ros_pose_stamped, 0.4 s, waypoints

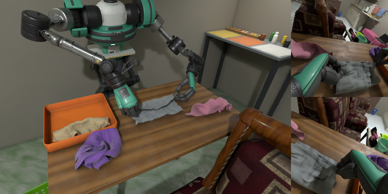R 585 -97 60, -22 30 -93, 97 0 -23, 0, tips 14 40 125, 22 51 126, 3 50 126, -12 47 122, -27 49 109. L 570 132 59, -14 -80 -58, -97 0 24, 0, tips 15 -43 122, 21 -56 124, 4 -58 124, -12 -55 122, -28 -56 109. Base. Camera 1140 -333 541, -73 38 -56, 46 89 1
right_pose: {position: {x: 0.5852, y: -0.0968, z: 0.0598}, orientation: {x: -0.708, y: -0.680, z: -0.027, w: 0.188}}
right_gripper: {position: 0.0000}
right_thumb: {thumb_x: 0.0136, thumb_y: 0.0400, thumb_z: 0.1253}
right_index: {index_x: 0.0217, index_y: 0.0512, index_z: 0.1259}
right_middle: {middle_x: 0.0031, middle_y: 0.0504, middle_z: 0.1260}
right_ring: {ring_x: -0.0123, ring_y: 0.0468, ring_z: 0.1220}
right_little: {little_x: -0.0272, little_y: 0.0489, little_z: 0.1092}
left_pose: {position: {x: 0.5699, y: 0.1325, z: 0.0592}, orientation: {x: 0.665, y: -0.591, z: 0.238, w: 0.390}}
left_gripper: {position: 0.0000}
left_thumb: {thumb_x: 0.0155, thumb_y: -0.0427, thumb_z: 0.1215}
left_index: {index_x: 0.0207, index_y: -0.0564, index_z: 0.1242}
left_middle: {middle_x: 0.0038, middle_y: -0.0575, middle_z: 0.1244}
left_ring: {ring_x: -0.0125, ring_y: -0.0546, ring_z: 0.1217}
left_little: {little_x: -0.0278, little_y: -0.0561, little_z: 0.1092}
base: {forward: 0.0000, left: 0.0000, turn_left: 0.000}

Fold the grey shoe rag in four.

right_pose: {position: {x: 0.6035, y: -0.0993, z: 0.0367}, orientation: {x: -0.708, y: -0.670, z: 0.013, w: 0.221}}
right_thumb: {thumb_x: 0.0159, thumb_y: 0.0568, thumb_z: 0.1199}
right_index: {index_x: 0.0204, index_y: 0.0418, index_z: 0.1222}
right_middle: {middle_x: 0.0039, middle_y: 0.0456, middle_z: 0.1236}
right_ring: {ring_x: -0.0123, ring_y: 0.0471, ring_z: 0.1220}
right_little: {little_x: -0.0271, little_y: 0.0497, little_z: 0.1092}
left_pose: {position: {x: 0.5995, y: 0.1356, z: 0.0445}, orientation: {x: 0.685, y: -0.588, z: 0.179, w: 0.391}}
left_thumb: {thumb_x: 0.0158, thumb_y: -0.0453, thumb_z: 0.1205}
left_index: {index_x: 0.0205, index_y: -0.0536, index_z: 0.1232}
left_middle: {middle_x: 0.0038, middle_y: -0.0580, middle_z: 0.1242}
left_ring: {ring_x: -0.0125, ring_y: -0.0545, ring_z: 0.1218}
left_little: {little_x: -0.0276, little_y: -0.0570, little_z: 0.1092}
base: {forward: 0.0001, left: 0.0000, turn_left: 0.000}
